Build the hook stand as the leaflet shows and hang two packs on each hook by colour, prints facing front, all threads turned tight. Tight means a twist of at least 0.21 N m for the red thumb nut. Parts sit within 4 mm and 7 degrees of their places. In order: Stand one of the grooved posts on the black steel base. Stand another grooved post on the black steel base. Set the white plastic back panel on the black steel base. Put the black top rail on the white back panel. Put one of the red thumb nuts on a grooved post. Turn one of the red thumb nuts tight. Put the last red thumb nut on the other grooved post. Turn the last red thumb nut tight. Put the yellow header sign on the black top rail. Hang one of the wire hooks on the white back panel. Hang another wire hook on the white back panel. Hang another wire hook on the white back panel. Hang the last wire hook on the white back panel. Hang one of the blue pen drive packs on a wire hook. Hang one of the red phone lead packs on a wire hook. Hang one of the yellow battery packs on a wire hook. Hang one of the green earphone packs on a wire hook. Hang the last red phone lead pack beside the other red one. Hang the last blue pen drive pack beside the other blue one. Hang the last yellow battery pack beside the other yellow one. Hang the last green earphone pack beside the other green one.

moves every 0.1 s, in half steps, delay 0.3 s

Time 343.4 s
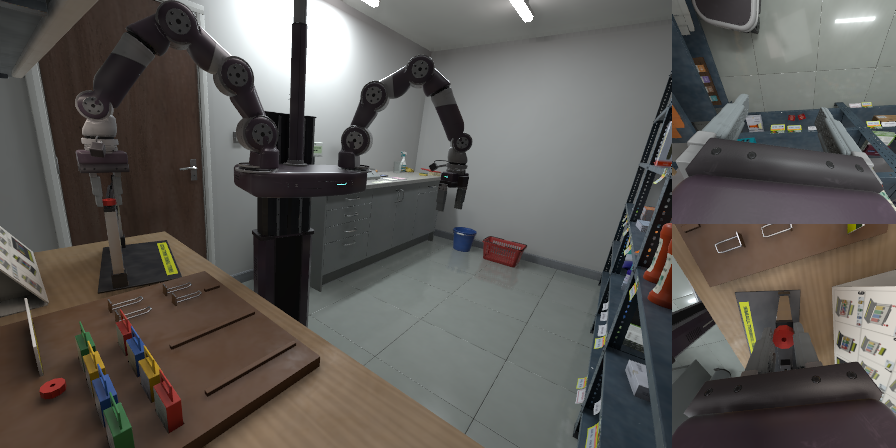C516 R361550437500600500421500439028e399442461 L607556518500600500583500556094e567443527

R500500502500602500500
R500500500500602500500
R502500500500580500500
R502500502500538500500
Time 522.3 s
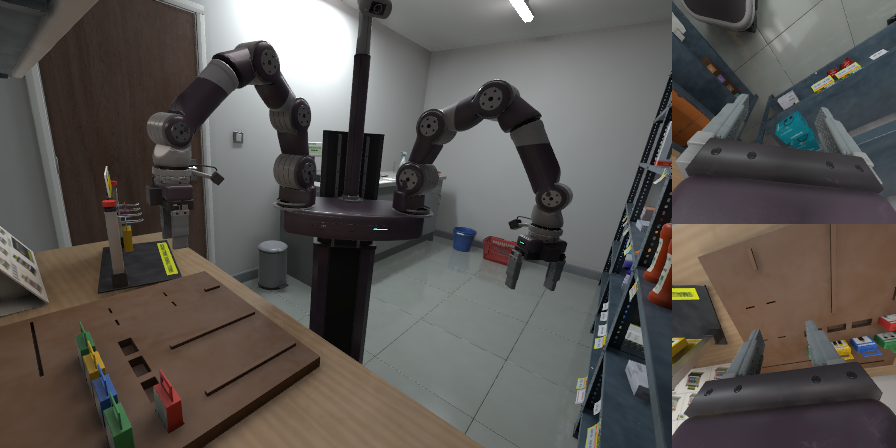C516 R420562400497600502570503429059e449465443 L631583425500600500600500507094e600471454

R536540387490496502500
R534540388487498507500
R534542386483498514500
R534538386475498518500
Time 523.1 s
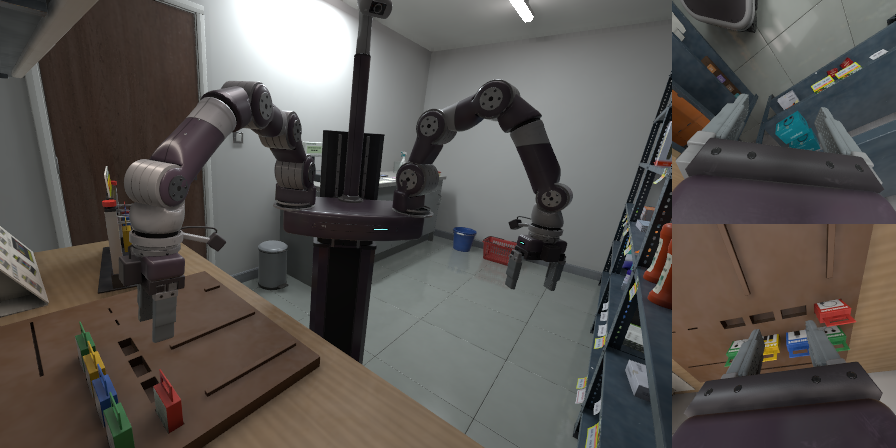C516 R435580350488599489573501431059e457491413 L631583425500600500600500507094e600471455

R511502467484498512500
hold
R500500500496500501500
hold
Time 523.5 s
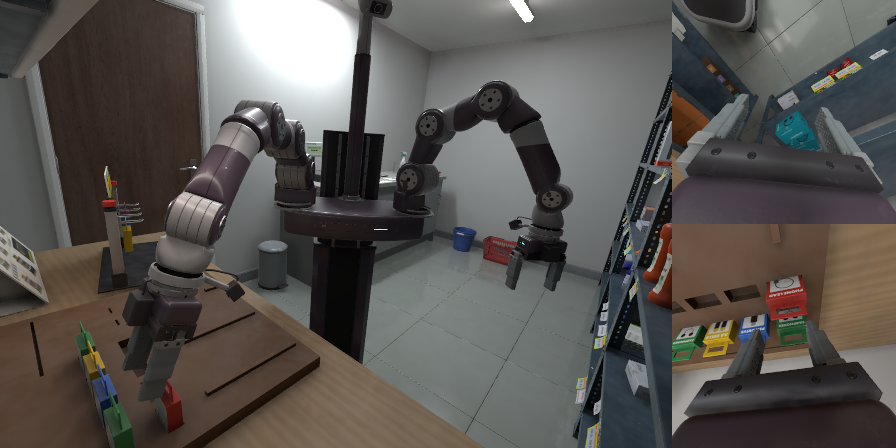C516 R441584334472592472573501432059e463497409 L631584425500600500600500507094e599472455

R500498502
hold
hold
hold
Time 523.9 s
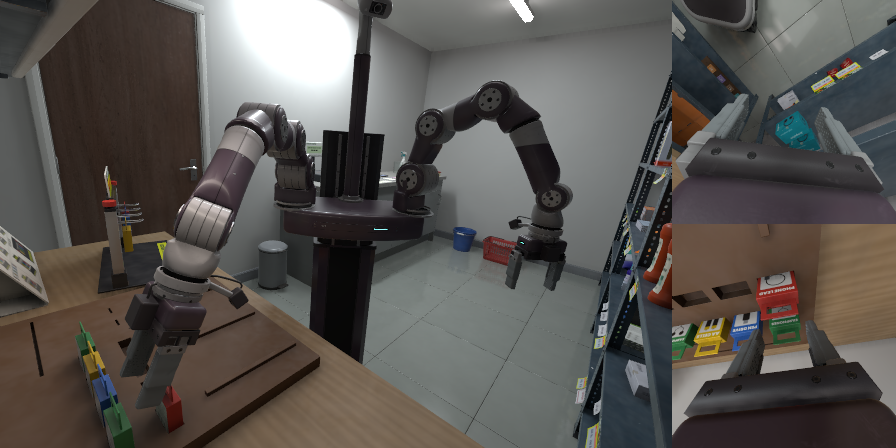C516 R441584332471590469573500432059e464497409 L631583425500600500600500507094e599472455

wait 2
R493518495
R487536489
R485542487
R485538487
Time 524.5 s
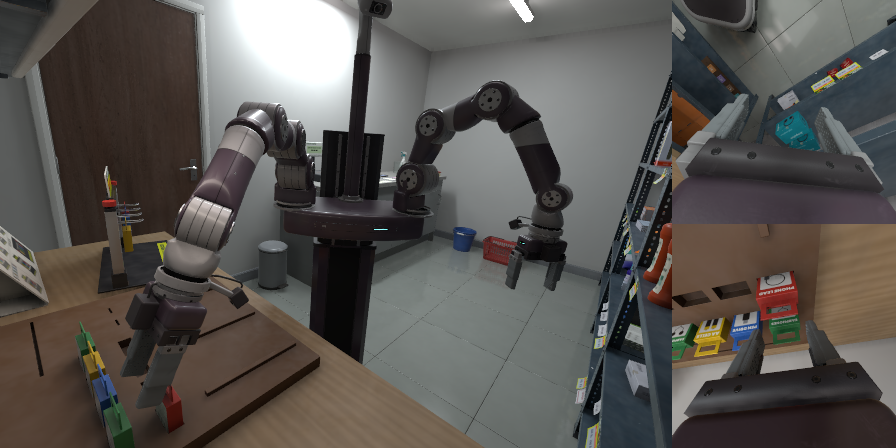C516 R441584332471590468573500432059e464497409 L631583425500600500600500507094e599472455

R486532491
R488528492
R495514495
hold
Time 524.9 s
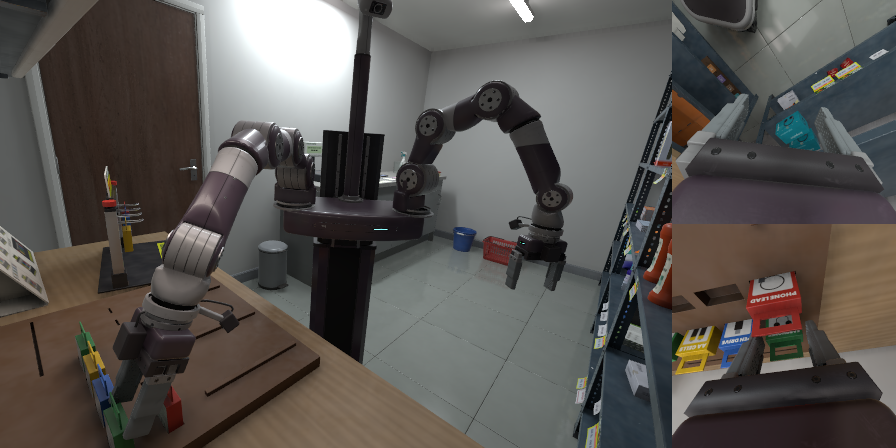C516 R438593328471591469573500432059e462506406 L631583425500600500600500507094e599472455

R500498502
R498498502500500500488
hold
hold
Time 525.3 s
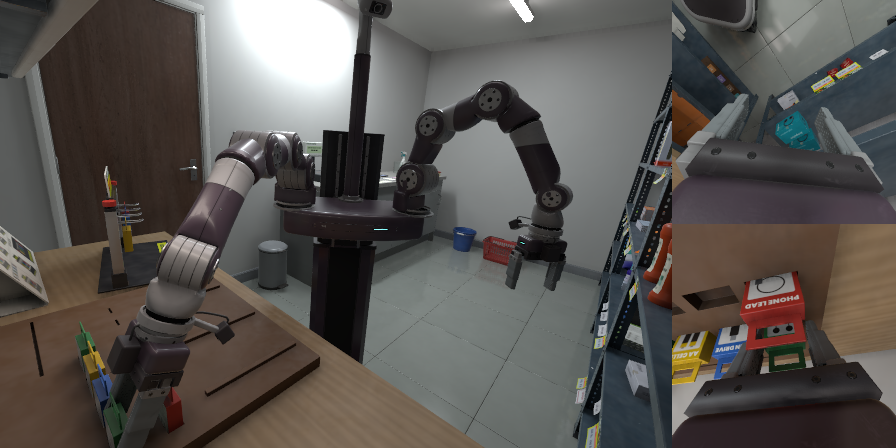C516 R437596327471590469573500432059e462511405 L631583425500600500600500507094e599472455

hold
hold
R500498502500500500494
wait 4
R499498504
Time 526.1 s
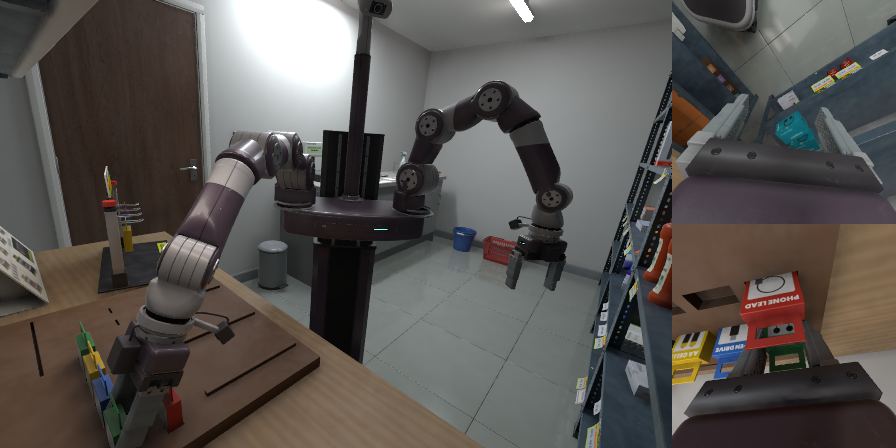C516 R437596327471590469573500432050e462511405 L631583425500600500600500507094e599472455

R497498505
hold
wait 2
R500476502
R500452502
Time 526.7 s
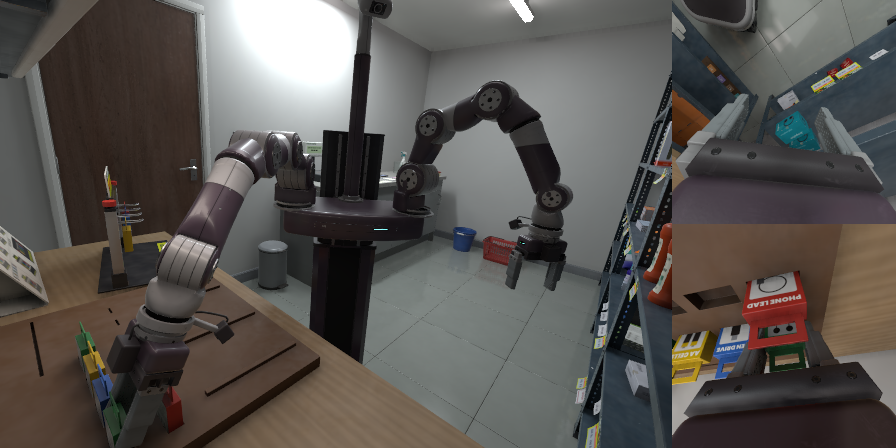C516 R437596328471590469573500432050e461510405 L631583425500600500600500507094e599472455

R501432504
R502420510502500498500
R512414528508502492500
R524410552517504486500
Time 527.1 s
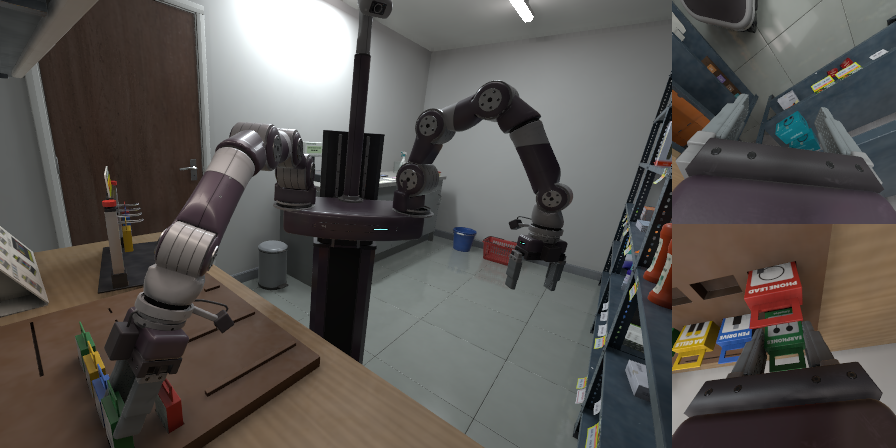C516 R437587328471590469573500432050e462504407 L631583425500600500600500507094e599472455

R527410574520504481500
R522414589520504481500
R508422601517506486500
R494430608514506491500
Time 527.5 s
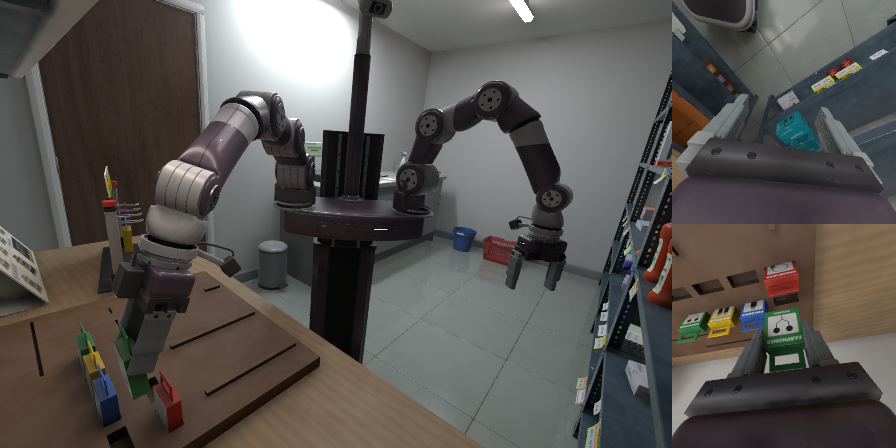C516 R441568338479595477572500431050e462487414 L631583425500600500600500507094e599472455

R480440613511506493500
R469450616508506498500
R460462614504506501500
R452470613501506504500
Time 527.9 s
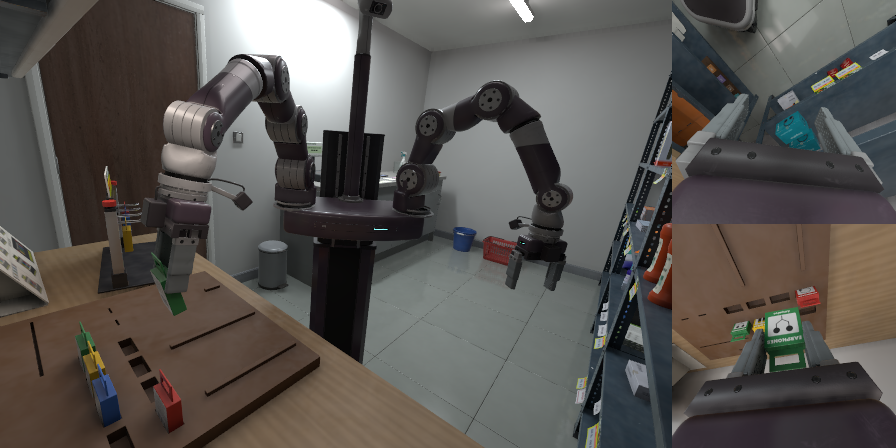C516 R441555358485598485570500429050e462473425 L631583425500600500600500507094e599472455

R446478613499504504500
R441488612497504507500
R437496613495506507500
R435500611495506507500
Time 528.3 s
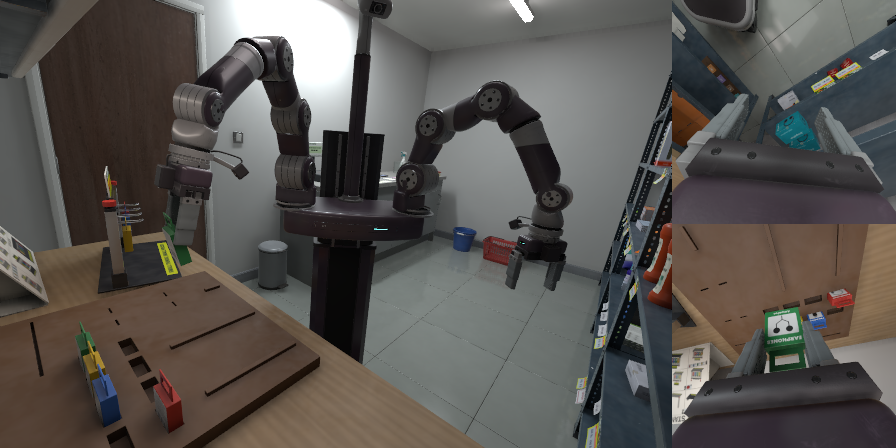C516 R430547385483597486567501426050e460457449 L631583425500600500600500507094e600472455

R433506610495506507500
R432512608496504509500
R430518606496504509500
R431522604497506507500
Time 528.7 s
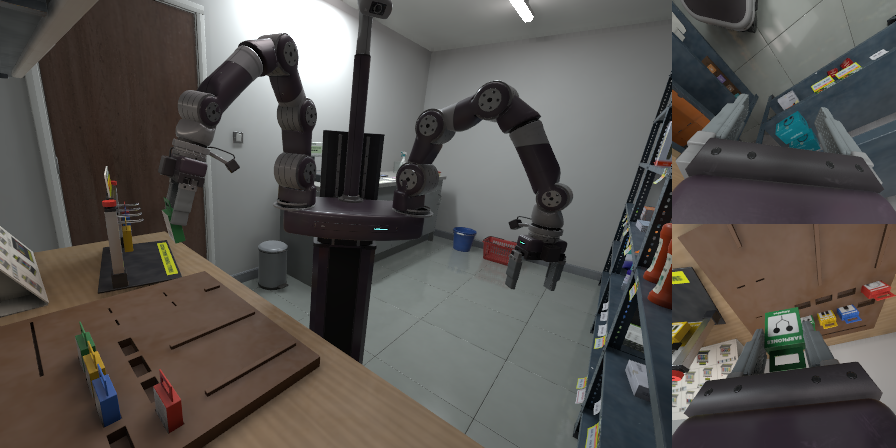C516 R416547408478596481564500423050e460452465 L631583425500600500600500507094e600472455

R429524602497506507500
R429528602495504507500
R429534602497504507500
R429536602497506507500
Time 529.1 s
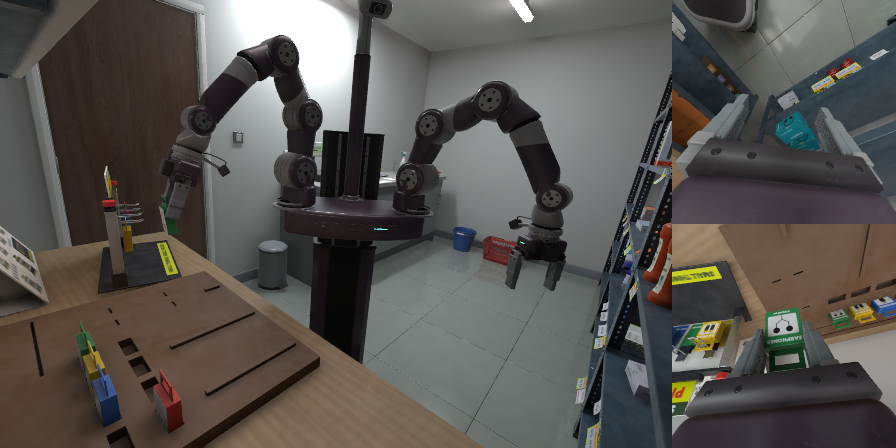C516 R401552430473594478562500422050e458452472 L631583426500600500600500507094e600472455

R431540602499506506500
R431542602499506506500
R432544599
R431546595501504504500
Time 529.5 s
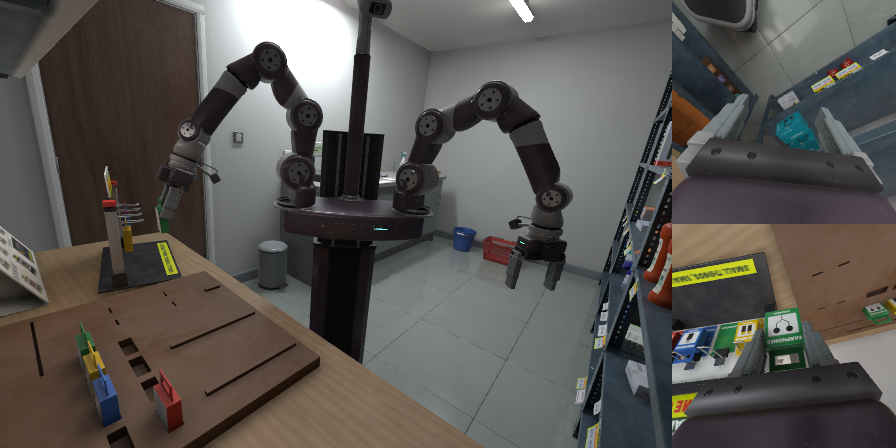C516 R386560450469592475560499420050e450457476 L631583426500600500600500507094e600472455

R434548591501504504500
R438546582500504502500
R445530545500504502500
R455514510
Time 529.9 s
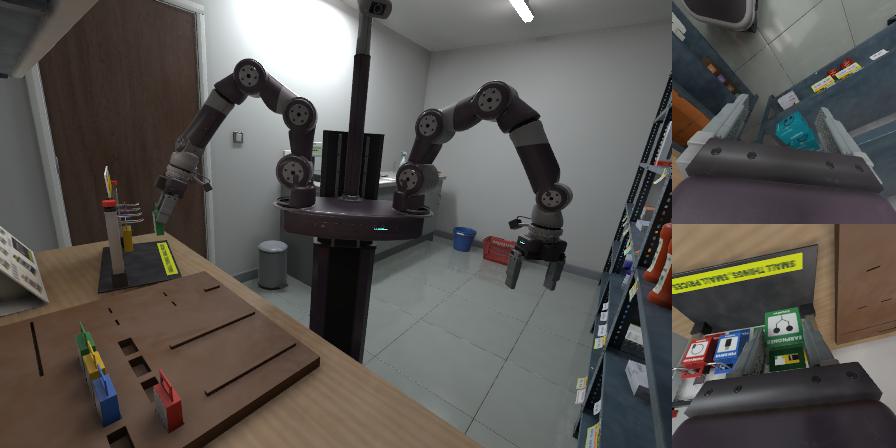C516 R371570470466591474559499419050e437467483 L631583426500600500600500507094e600472455

R475504497
R491500498
hold
hold
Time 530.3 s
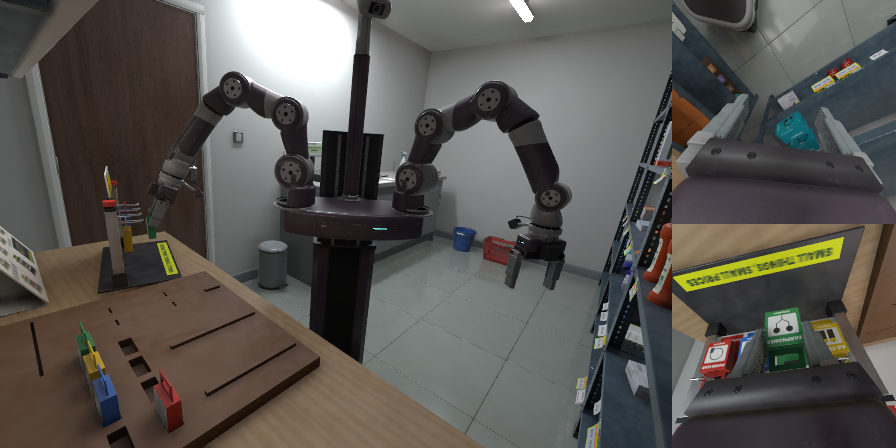C516 R361574475466591475557499418050e429473486 L631583426500600500600500507094e600472455

hold
hold
R502498500
hold
R502500500
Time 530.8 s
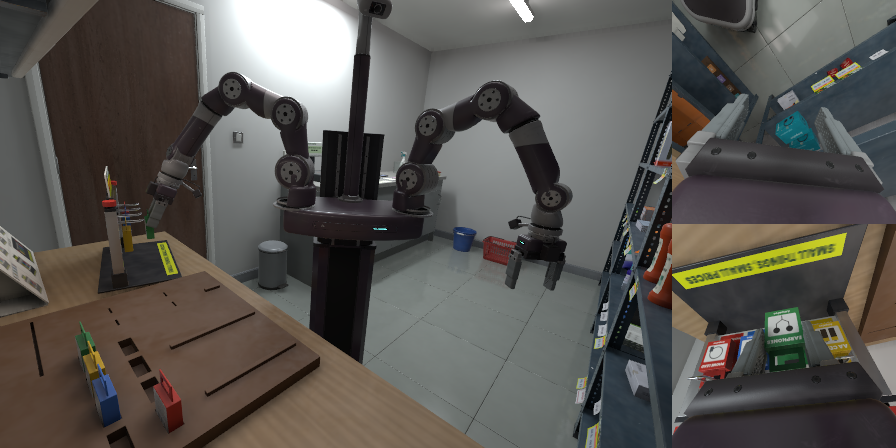C516 R361574475465590475557499418050e428473486 L631583426500600500600500507094e600472455

hold
hold
R500498500
hold
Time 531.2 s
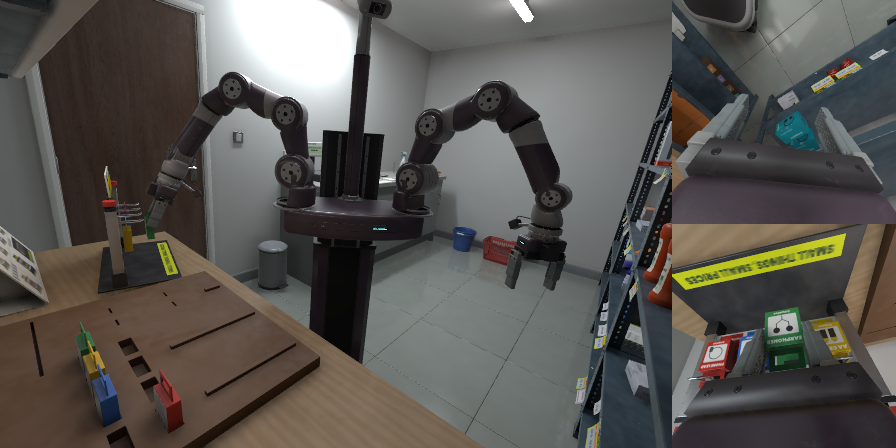C516 R361574475465590475557499418050e429473486 L631583426500600500600500507094e600472455

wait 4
R490498490498500502500
R478496483499500504500
R473500481
R473502479
R473502481
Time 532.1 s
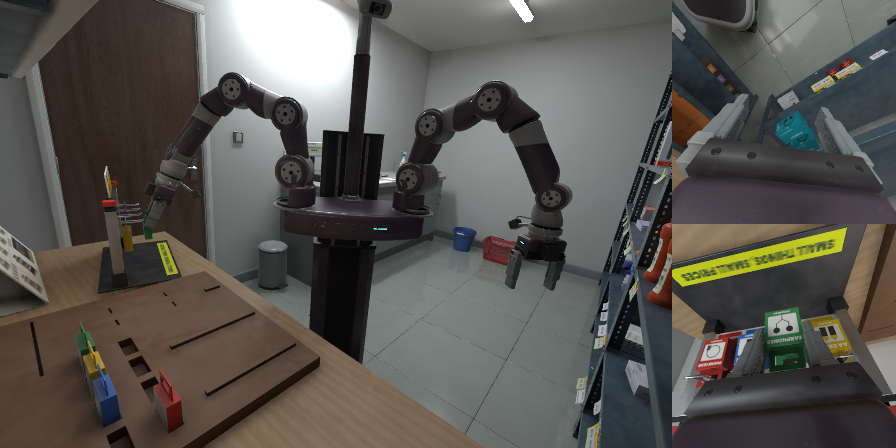C516 R359574473464590475557500418050e427473485 L631583426500600500600500507094e600472455

R474500483
R476498483
R480500484
R488502491
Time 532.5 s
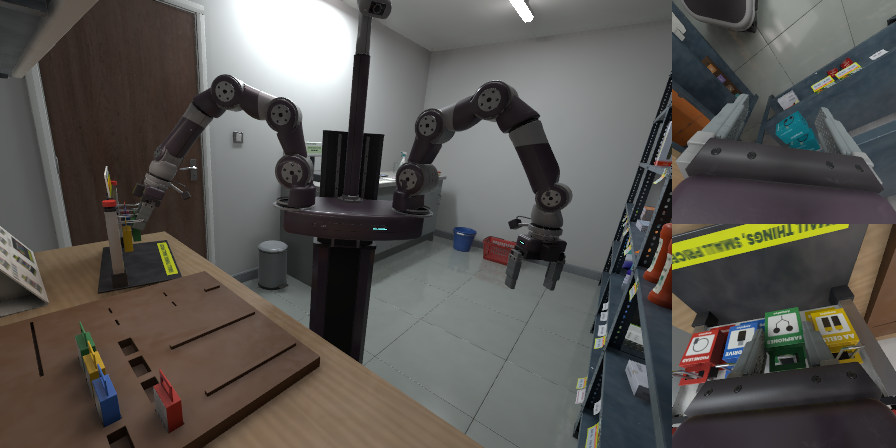C516 R353574469464590475557500418050e423476483 L631583426500600500600500507094e600472455

R495504497
hold
hold
R502498502
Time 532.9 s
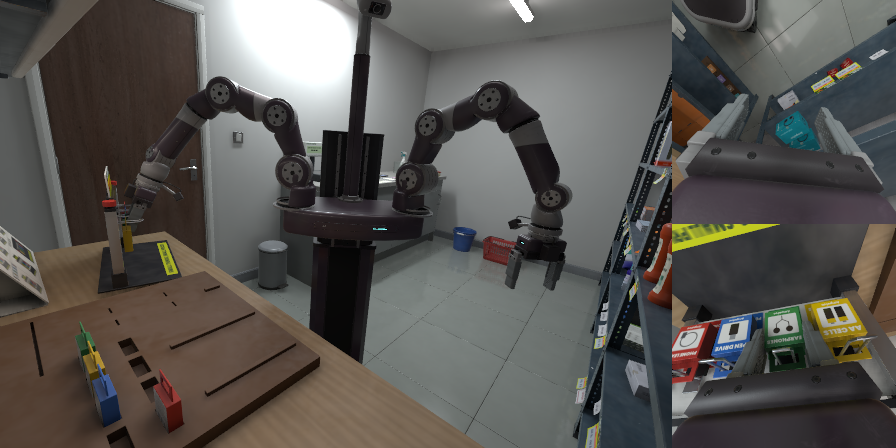C516 R349575467464590475557500418050e421477482 L631583426500600500600500507094e600472455

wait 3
R500500500500500500510
R500500500500500500508
hold
hold
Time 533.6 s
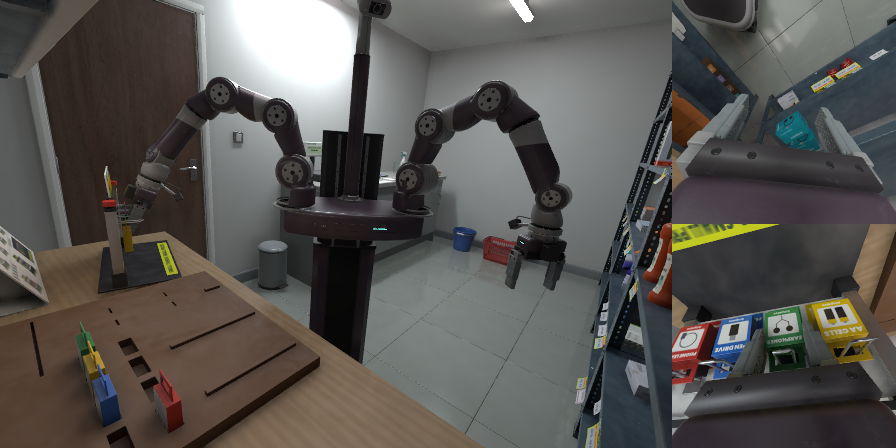C516 R350575467464590475557500418050e421477482 L631583426500600500600500507094e600472455

hold
hold
R514472509
R531448520
R557446532
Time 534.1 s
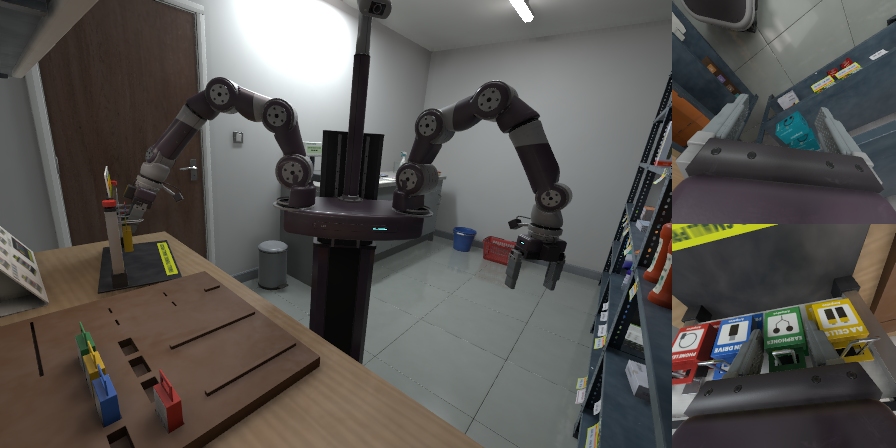C516 R349575467464590475557500418058e421477482 L631583426500600500600500507094e600472455

R578454538
R599464519503498495500
R613474491506494492500
R615484464510494490500
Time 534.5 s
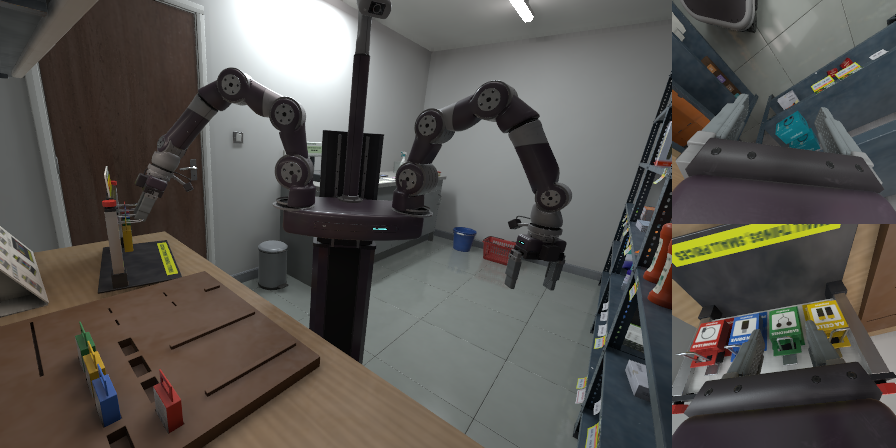C516 R361565473463589475557500418058e433468484 L631583426500600500600500507094e599472455

R608494443511494485500
R598504427514494482500
R588510417516494482500
R577516407516494480500
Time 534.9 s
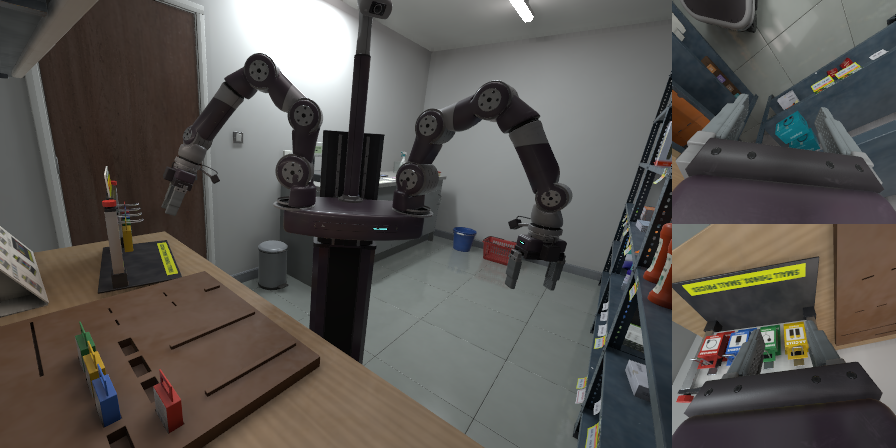C516 R385561467469593479560502420058e450459481 L631583426500600500600500507094e599472455

R572518400516494480500
R563520396514494482500
R558522393511494483500
R553524390509496484500
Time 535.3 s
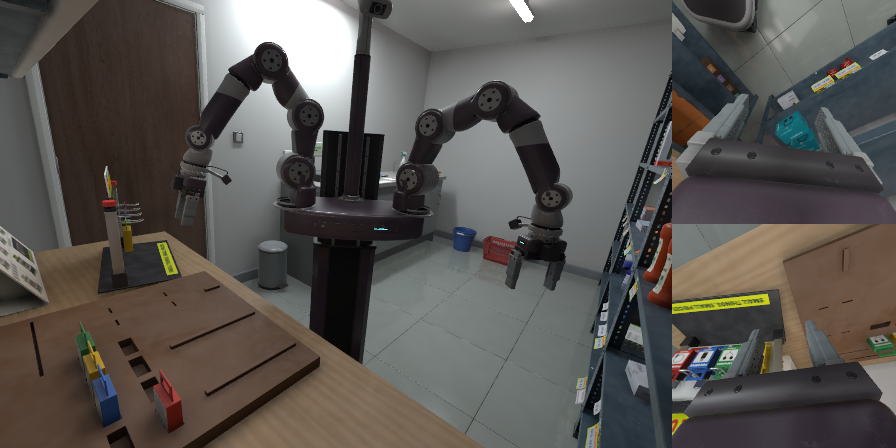C516 R403564448482598492563505423058e452456472 L631583426500600500600500507094e599472455

R549526390507496486500
R547526391504494489500
R547526389502494491500
R544526387501496494500
